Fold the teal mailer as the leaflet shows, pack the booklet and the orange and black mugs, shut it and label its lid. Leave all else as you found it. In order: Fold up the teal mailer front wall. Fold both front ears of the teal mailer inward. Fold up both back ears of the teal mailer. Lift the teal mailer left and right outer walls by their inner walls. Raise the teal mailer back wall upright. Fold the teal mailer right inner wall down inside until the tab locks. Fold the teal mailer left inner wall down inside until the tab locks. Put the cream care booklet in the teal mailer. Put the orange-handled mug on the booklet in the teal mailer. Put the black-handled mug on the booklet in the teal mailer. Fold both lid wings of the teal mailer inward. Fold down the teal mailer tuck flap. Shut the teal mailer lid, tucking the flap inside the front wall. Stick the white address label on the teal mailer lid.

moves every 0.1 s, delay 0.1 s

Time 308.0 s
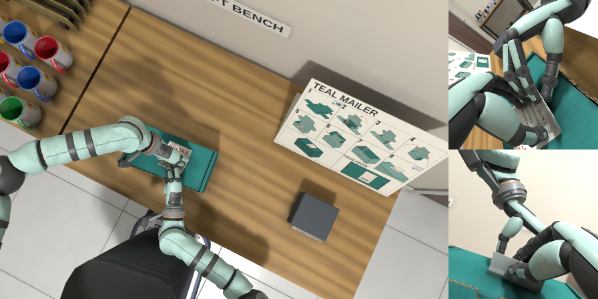C584 R456738260475555580538430560000t514531605i517544606m504543603e517725166 L459742268500600500407500535043t516489605i518434605m504434605e373678252

Rt500495499i500508500m500507501 Lm500500501
R499499496t499492499i500510500m500509501 Lt499497500
R498499494t499492498i500508500m500507501 Lt499496500
R497499491t499494498m500505501 Lt498496500m500499501
R496498487
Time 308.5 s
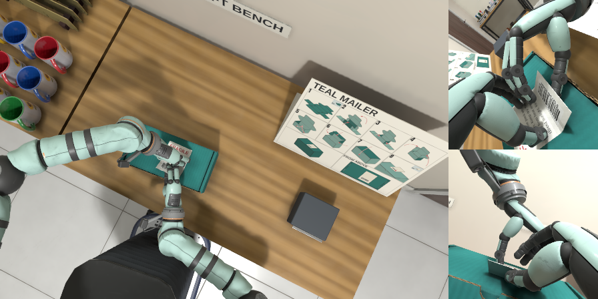C584 R455738259475555580538430560020t512521605i517554605m504553604e517726166 L459742268501600500406501535042t516488605i518434605m504434605e373678252

R496495483t501500499 Lt496496500
R497494481t502501500 L499503499
R499494481500500500500t504502500 Lt494499500m499499501
R500493483t504504500 Lt494501500
R500495489t505504500 Lt493502500
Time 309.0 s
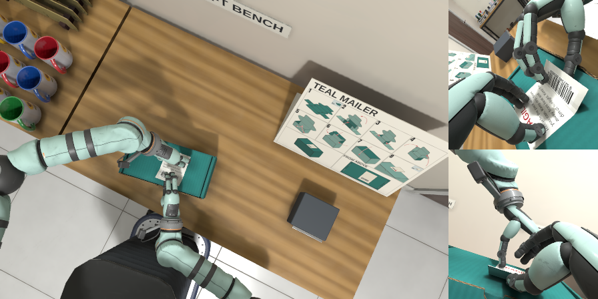C584 R454738252475555580538429560022t509520604i517555605m504554605e517727160 L459742267501600500406501535037t516484604i518434605m504434605e373678252

R500496494t506505500m499500500 Lt494503500
Lt494504500
Rt504504500 Lt495505500
R501499499t499501500i501500500 L498504500t495505500
R507497494 L497504498t496505500
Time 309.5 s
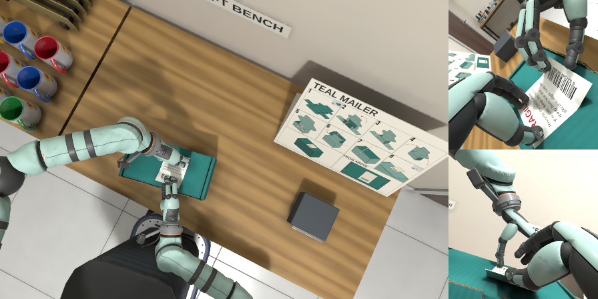C584 R454736249475555580538429560017t515525604i517555605m503554605e518727158 L459741267501600500406501535039t512485604i518434605m503434605e373678252

R515494486 L496504494t497505500
R524491479 L494504490t498506501
R531489477 L493504487t501506501
R534488479 L492504485t503505501
R536488483 L492504485499501500500t506503501
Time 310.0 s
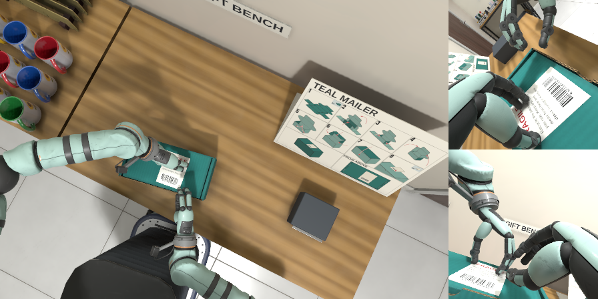C584 R467733240475555580538430560017t513525604i518555605m503554605e528722150 L457742263501600501406501535043t507490604i518434605m503434605e370678253

R537488485 L494504488t506501500i500501500m501499501e494499500
R537488486 L495504491t506493500i500504500m501501500
R532490488 L498504498t506486499i500508499m501504499
R523492491 L501503506t506478497i499512498m501506499
R512495496 L503503513t504481497i499508498m500505499
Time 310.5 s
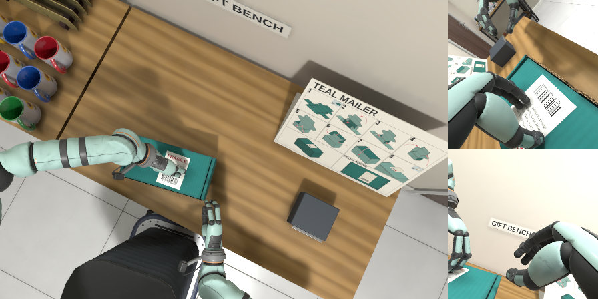C584 R486727232475555580538430561017t513525604i518555605m503554605e543706139 L456742260501600500407501536039t511489604i518439605m504436605e368676253

R504498499 L506502517t501487498i500503500m500503500
L508502519t499497500i500497501m500500501
L508501520t498503501i500495501m500498501
L506501520t498505501i500494501
R499499500 L505501518t498506501i500494501m500496501
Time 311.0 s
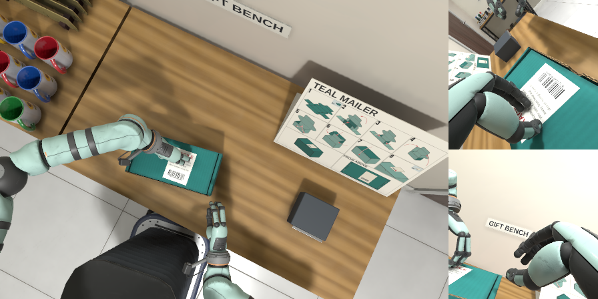C584 R488726232475555580538430560017t513525604i518555605m503554605e545703137 L460742270501600499407501536025t515478603i517442604m504440604e374679252

L503497513t497510501i500492501m500494501
L500491508t496511501i500492501m499493502
L495475502500499500500i500495500
L486461497500497500500t499502500i500499500m500499500e479472508
L471466495501495500500
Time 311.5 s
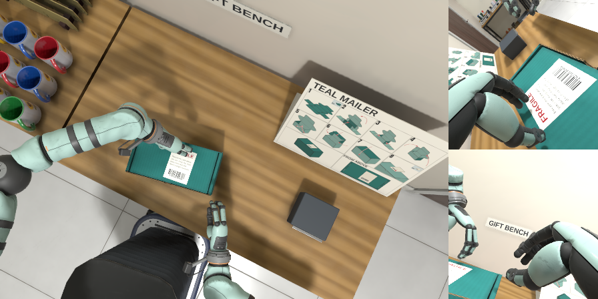C584 R488727232475555580538430560017t513525604i518555605m503554605e545703137 L460735275501600499406501535045t512489605i517433606m503432606e377677252

L457477497500493500500t501498500i500501500
L451483499499491500500
L451485501499491501500
L451486501500491501500
L452486500500491501500e456483488
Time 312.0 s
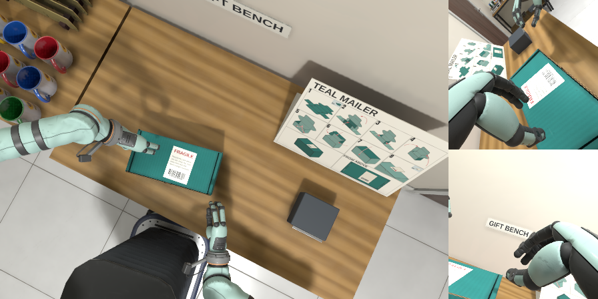C584 R488726232475555580538430560017t513525604i518555605m503554605e545703137 L437724274500600500402500521042t513488605i517433605m504433605e352665253

L459488499499493501500e465486488
L468490499499495501500e474490489
L482494499500497500500
hold
hold
